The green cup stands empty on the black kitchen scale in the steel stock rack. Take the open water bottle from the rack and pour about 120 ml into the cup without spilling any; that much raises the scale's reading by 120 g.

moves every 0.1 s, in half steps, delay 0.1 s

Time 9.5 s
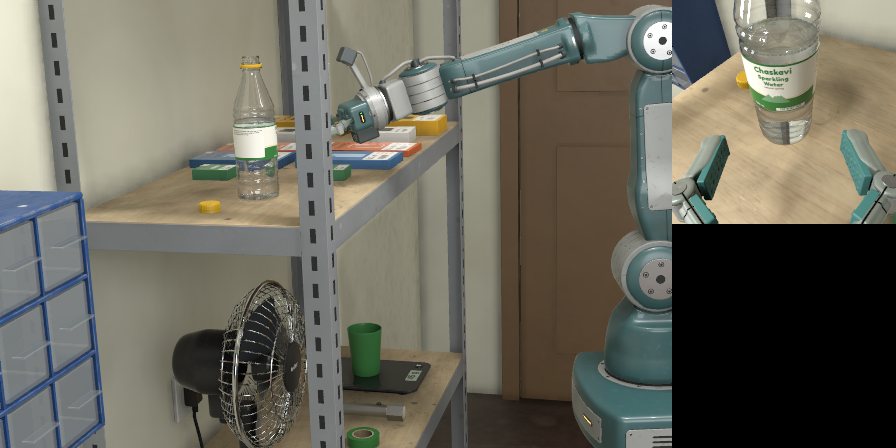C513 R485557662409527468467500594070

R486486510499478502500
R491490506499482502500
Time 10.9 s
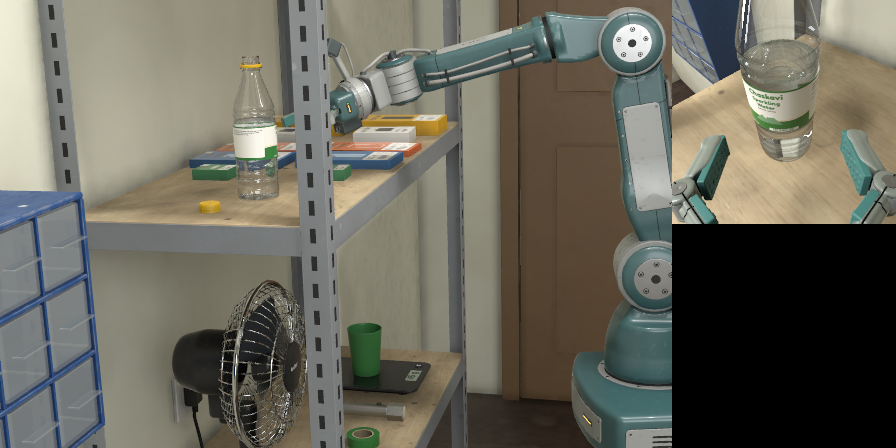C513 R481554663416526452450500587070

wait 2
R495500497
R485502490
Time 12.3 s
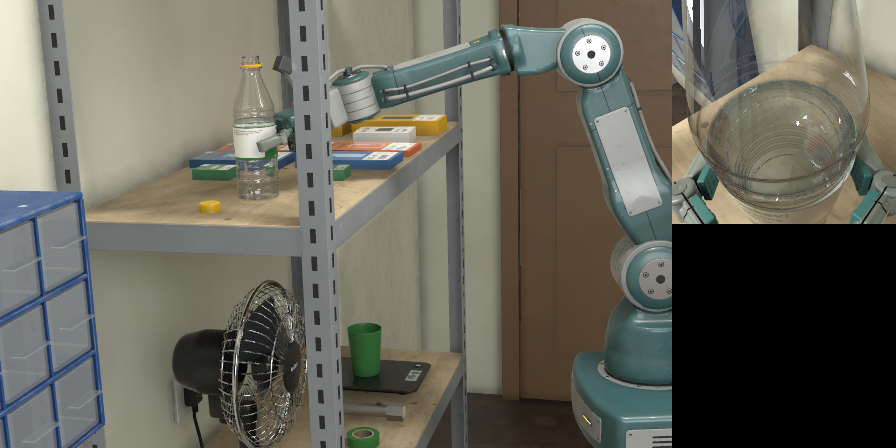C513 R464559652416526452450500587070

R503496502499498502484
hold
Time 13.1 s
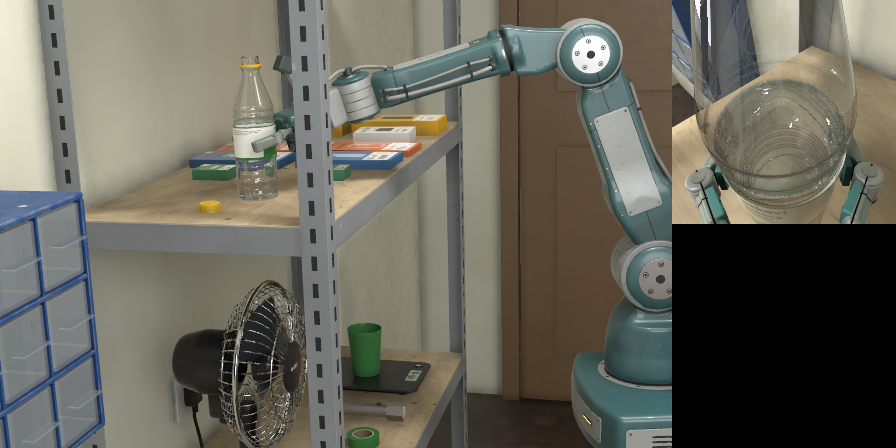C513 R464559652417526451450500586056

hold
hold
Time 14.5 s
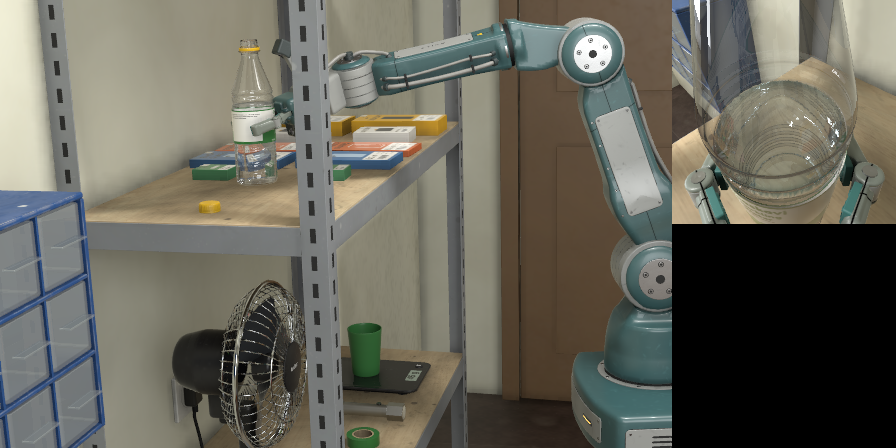C513 R463553652417526451450500586056

R511494502
R519492504500498500500
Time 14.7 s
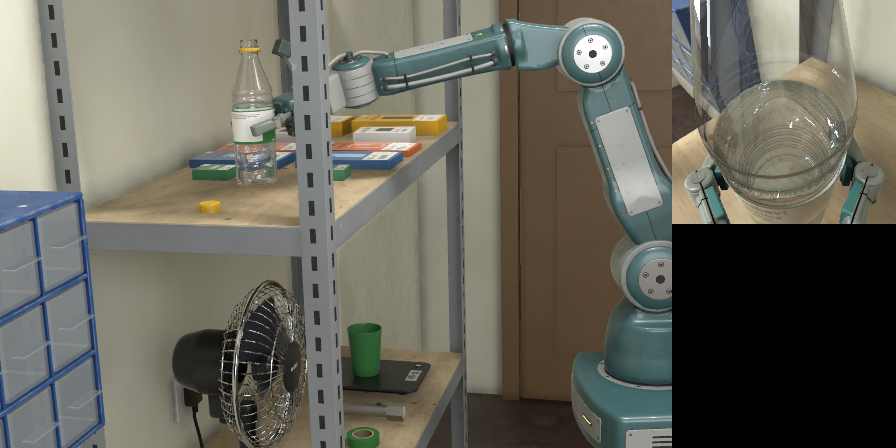C513 R464553652417526451449500586056

R536486508500494500500
R549486510500492500500
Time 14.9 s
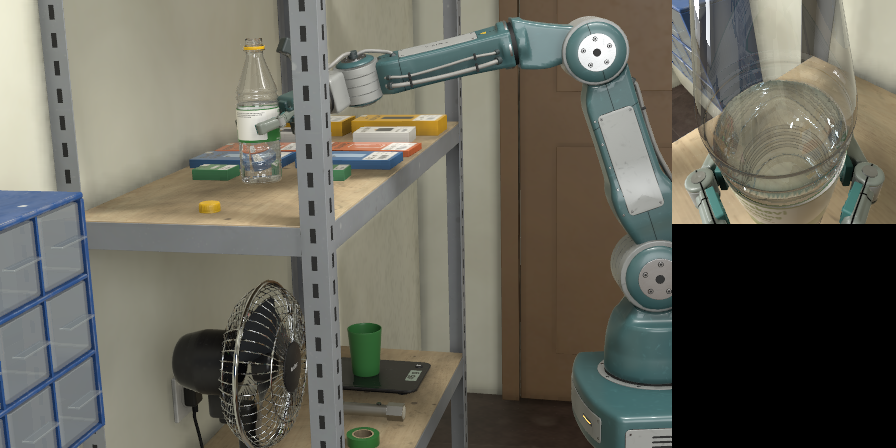C513 R466553653417526450449500586056

R568482510500490500500
R583480513501488498500
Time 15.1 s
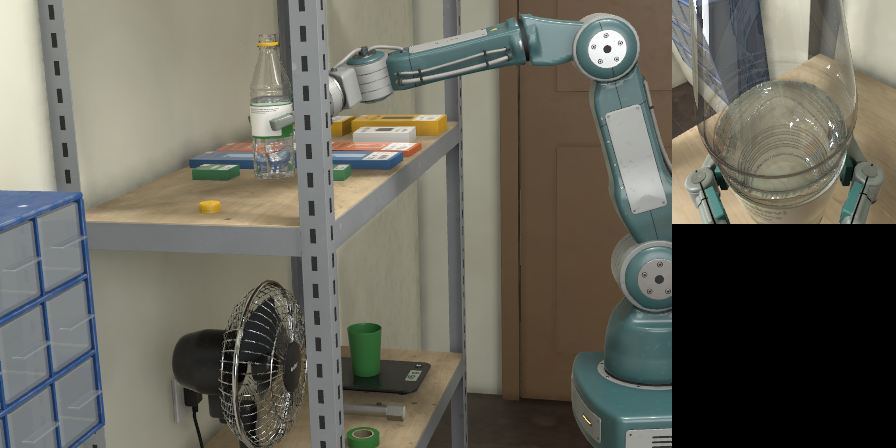C513 R472551654419525448446500584056

R596478515501484498500
R604480518500484500500
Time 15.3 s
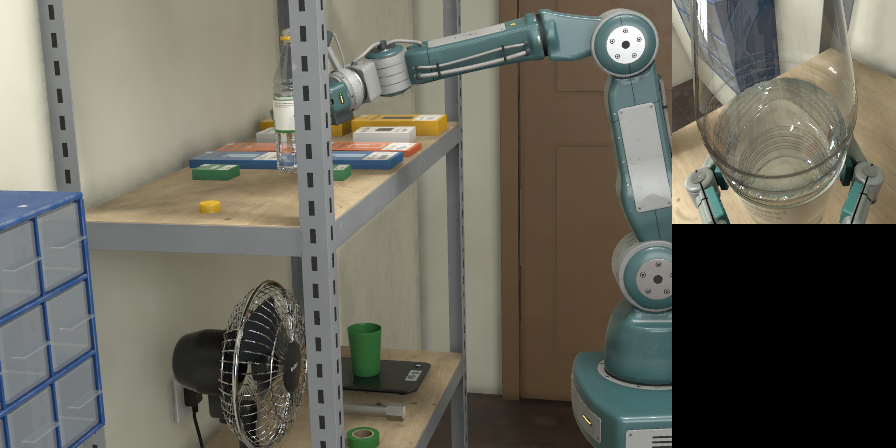C513 R481549655422526444442500581056

R608486519500484500500
R607490520500482500500
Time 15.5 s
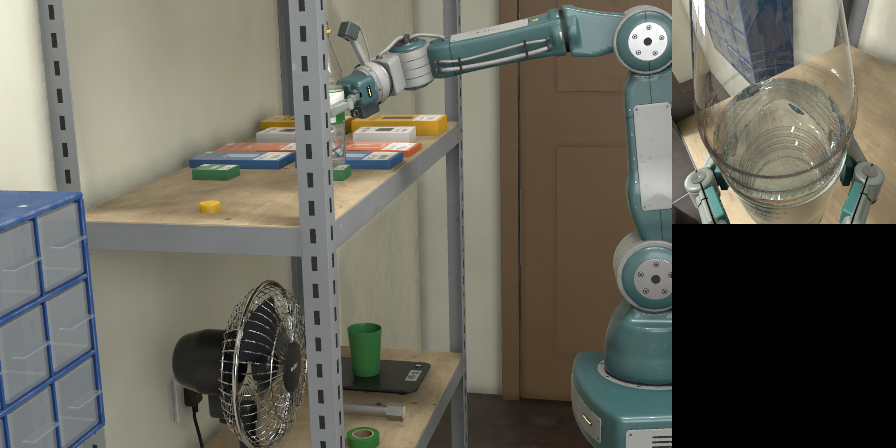C513 R490548657424526440438500579056

R606498522500482500500
R605508524501484498500
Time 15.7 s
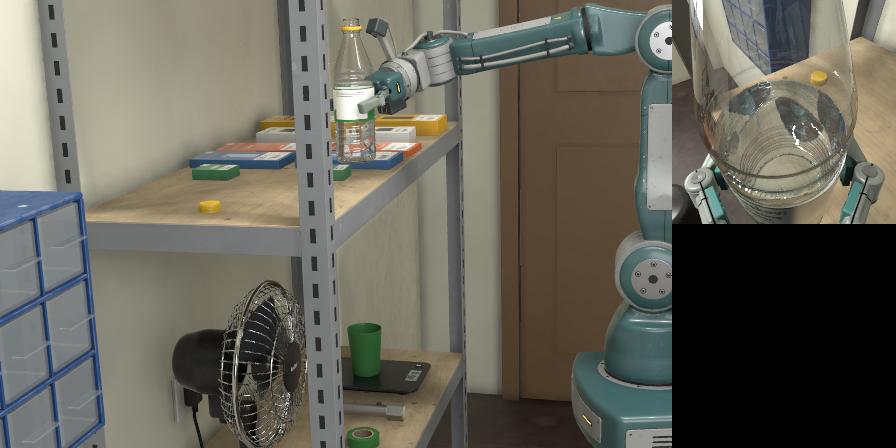C513 R504547660429525434432500573056

R599526529501486498500
R591540533498486499500
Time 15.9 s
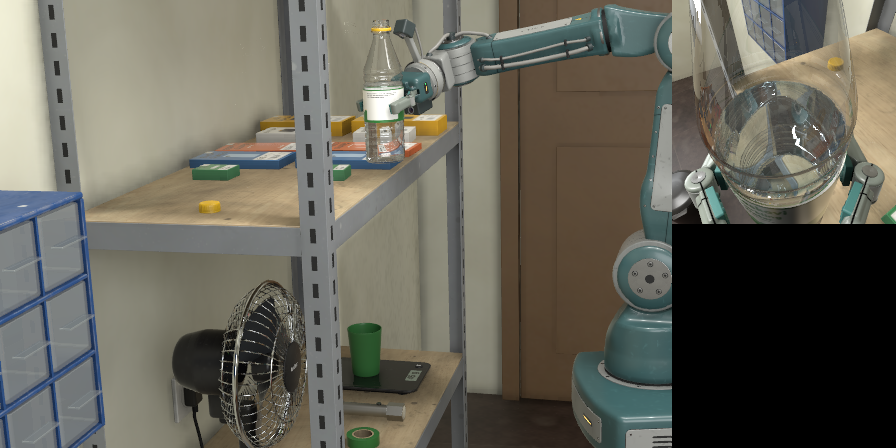C513 R513548661432526432429500571056

R579556540498488499500
R565568547501492498500
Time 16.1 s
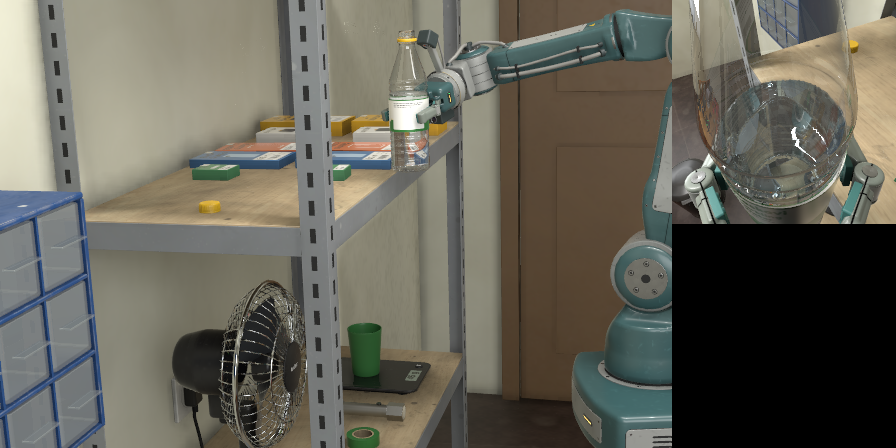C513 R525554666436525428425500566056

R553578551
R544582552500502500500
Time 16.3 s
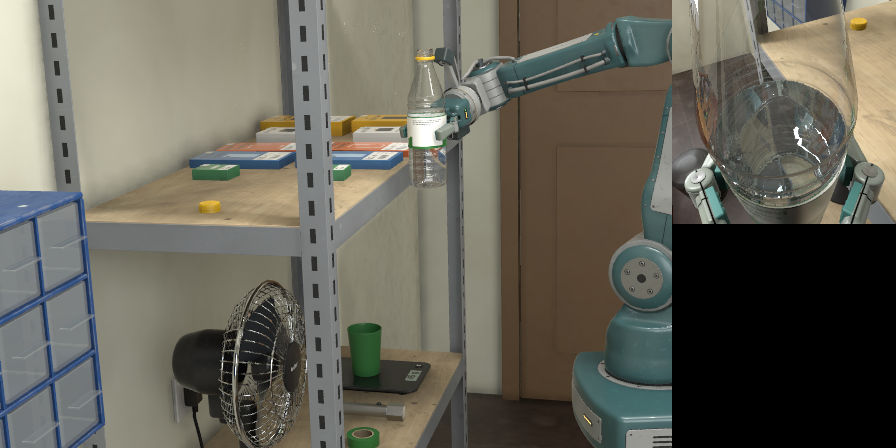C513 R532563671438526426424500565056

R537586552500506500500
R533588554500510500500
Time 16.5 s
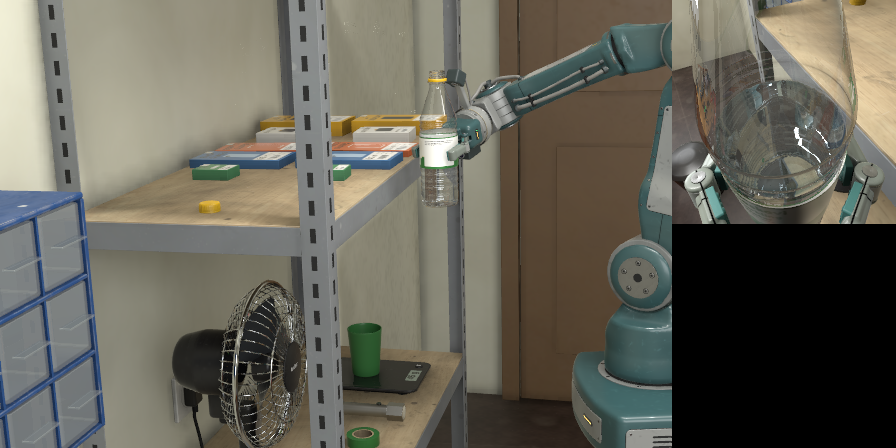C513 R536572677436526427425500566056

R526588557500512500500
R520586560501514498500
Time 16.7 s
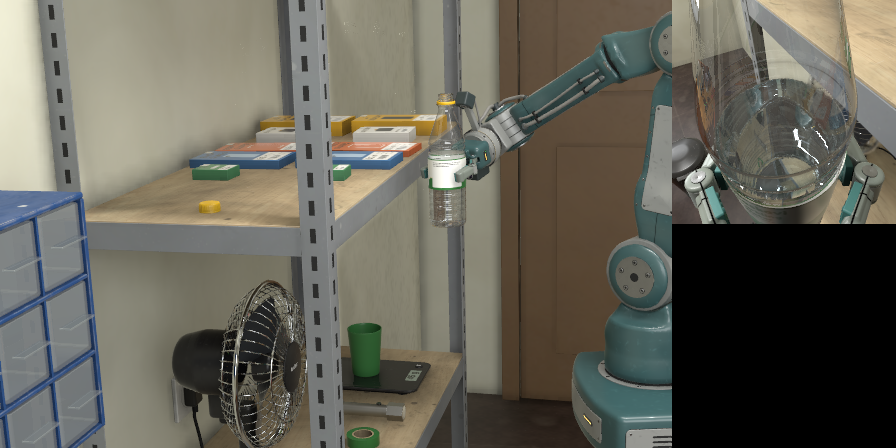C513 R539582683433525430427499569056

R513588562499514497500
R507588563498516499500
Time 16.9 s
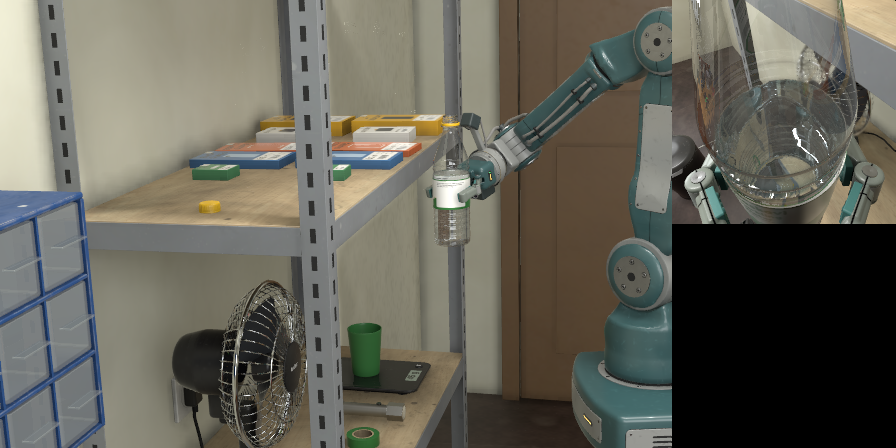C513 R541591689430526434431499573056

R504586566500518500500
R500584568501518498500
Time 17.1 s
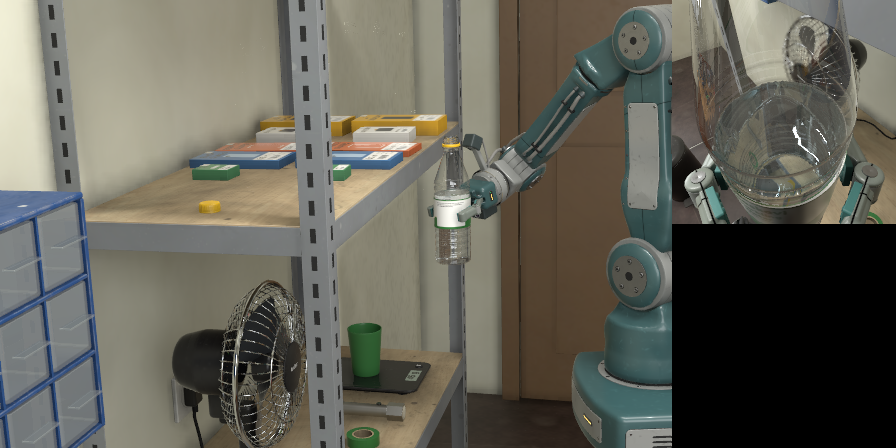C513 R542601696426525438436500577056

R494582569501520498500
R493580570500520500500
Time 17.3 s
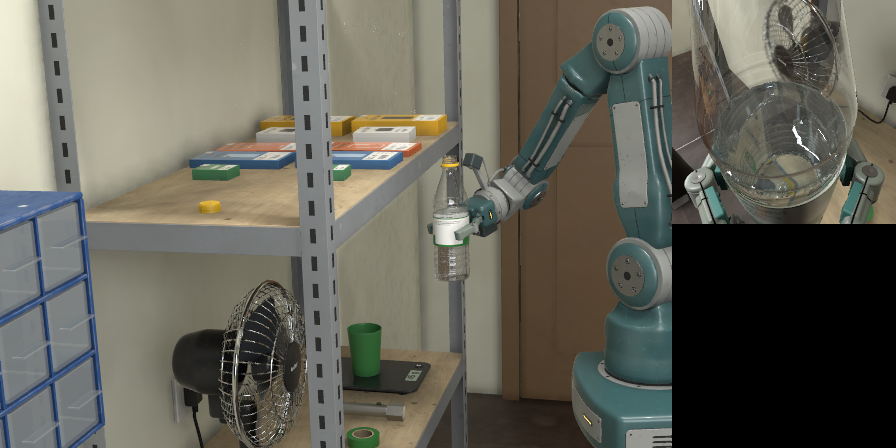C513 R541610704422525443441500581056

R490578571500520500500
R486578573501522498500
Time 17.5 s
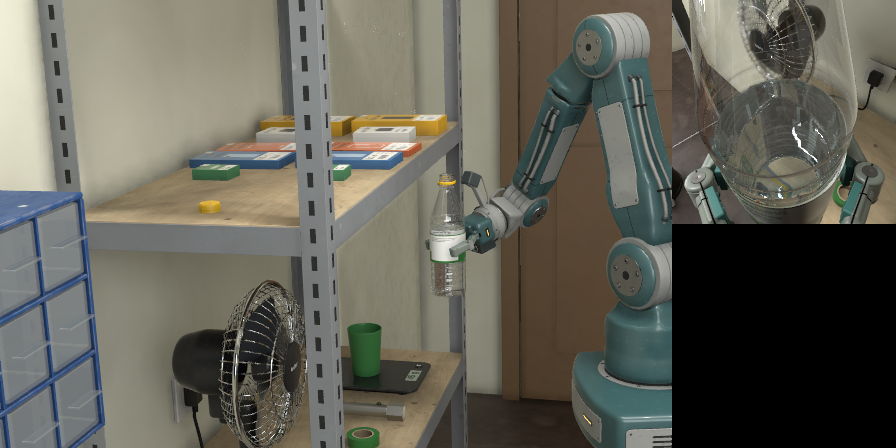C513 R540619711418525449447500585056

R481574574501524498500
R478570575498524499500
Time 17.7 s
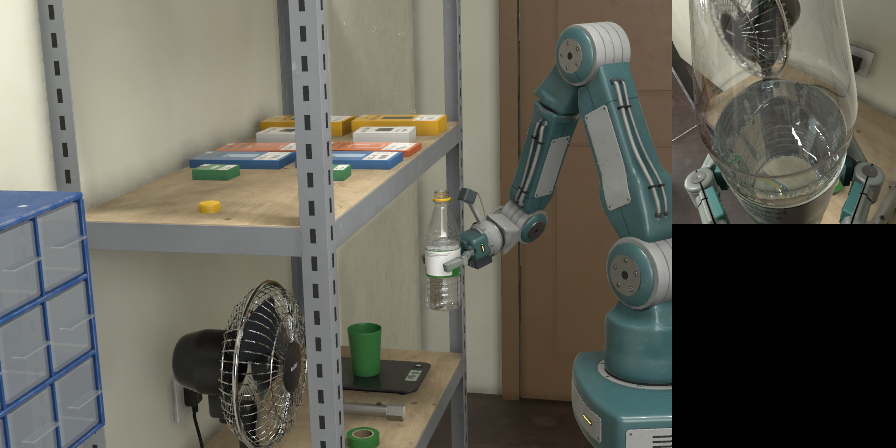C513 R538628719414525456454500589057

R471566577496524499500
R468562578492526497500
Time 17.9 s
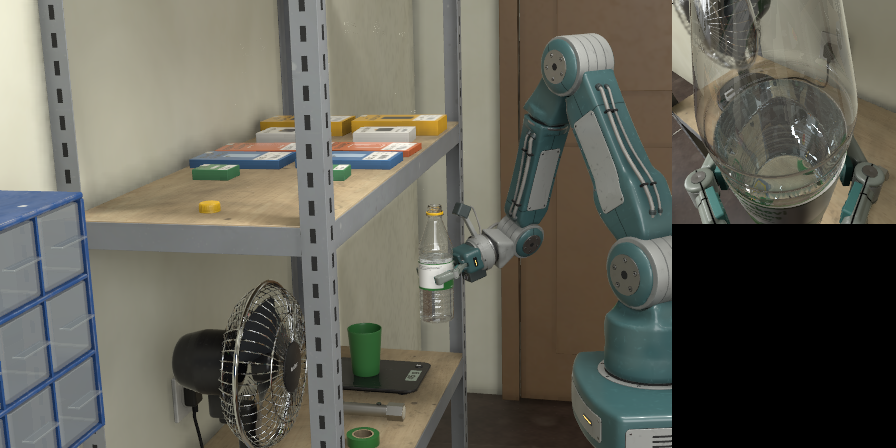C513 R535636727411525463462501593057

R464558577491526496500
R462554576488526497500
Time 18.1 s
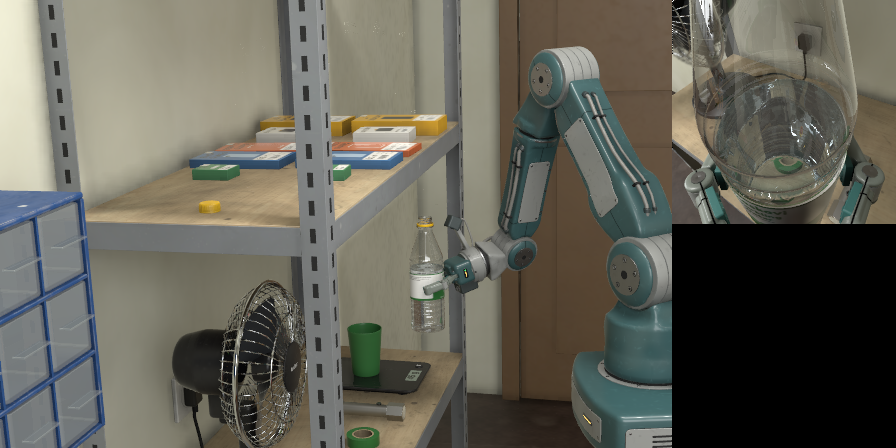C513 R531643736408525471471504596057

R461554578485526494500
R461554578483526493500
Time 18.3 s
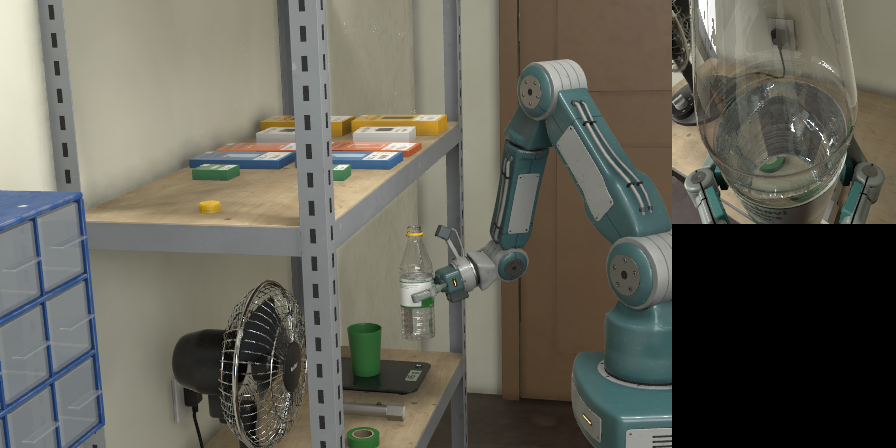C513 R527650744406525478480510598057

R461552575483524493500
R460550572481524492500
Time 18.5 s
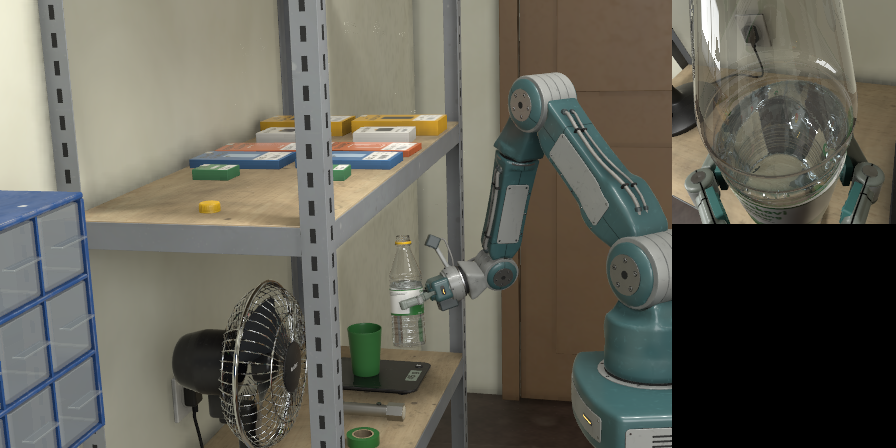C513 R522656753405526485489516598057

R460548569480524491500
R463546564480524491500
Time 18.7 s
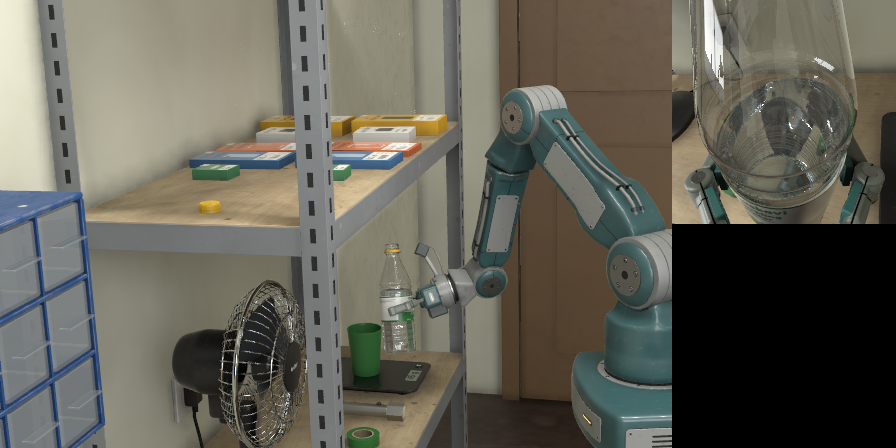C513 R518662761405528491498524597056

R469542556481522489500
R474534548482518490500
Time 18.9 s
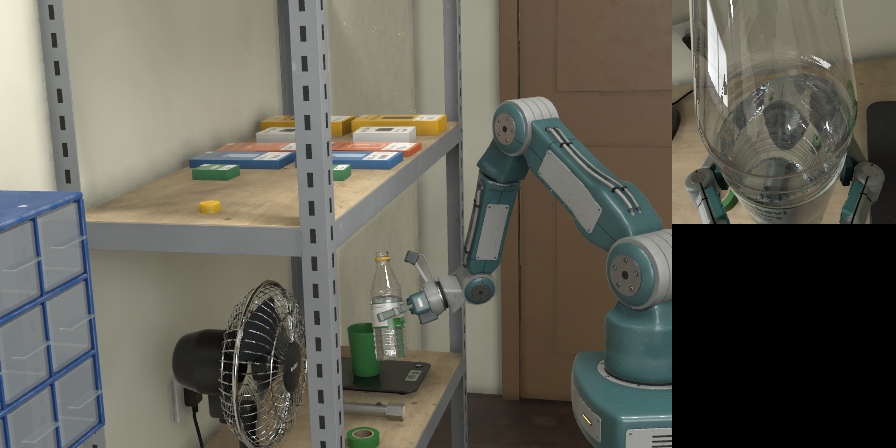C513 R514668767405531497507531595056

R480524537486514493500
R484518528490512493500
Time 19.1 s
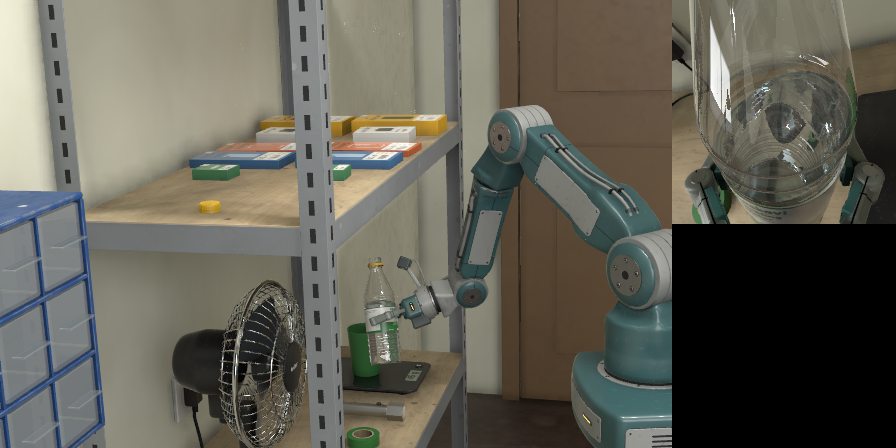C513 R511672773406535501514536592057

R489510516493508495500
R493504510497504498500
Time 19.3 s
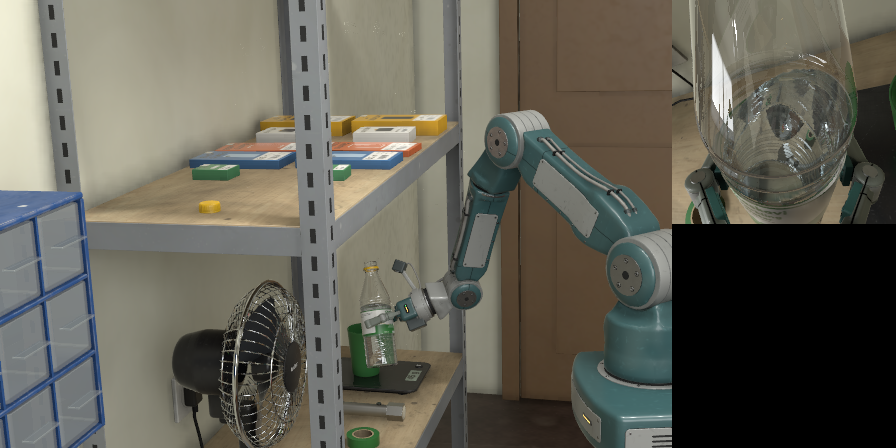C513 R510673775407536503517538591057

R499498504498502499500
hold
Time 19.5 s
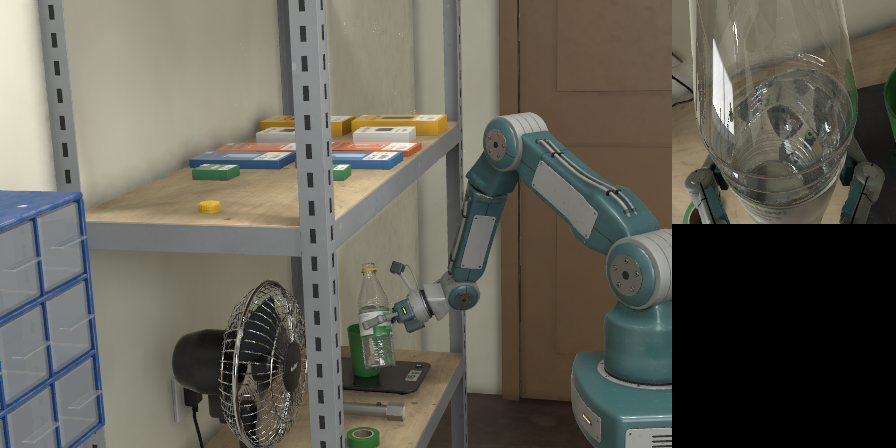C513 R509675776407537504520540590057

hold
R501494498
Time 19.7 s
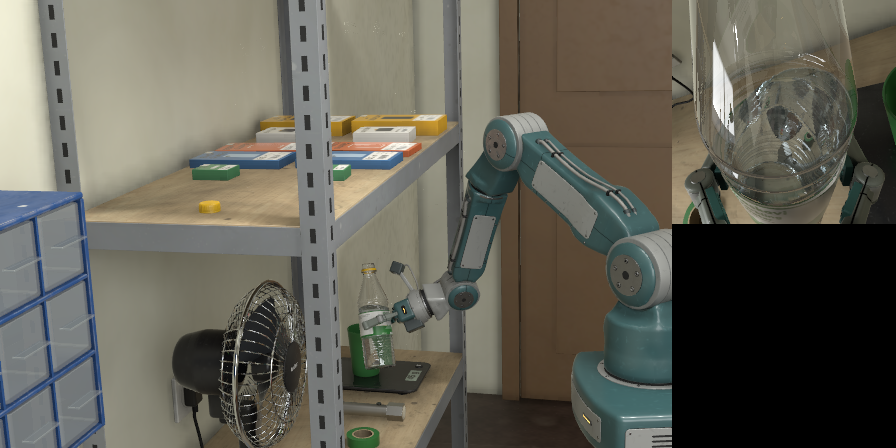C513 R509675776407538504520540590057

hold
R501494496
